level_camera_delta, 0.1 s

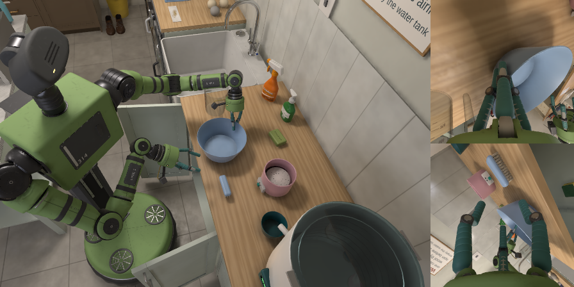R -37 951 565, 85 52 1, -52 85 -5, 67. L 136 1007 807, 6 90 -43, 49 -40 -77, 7. Camera 1969, 4 82 58, 100 -4 0

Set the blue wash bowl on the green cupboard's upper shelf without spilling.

R500500500 L487499479500496500493
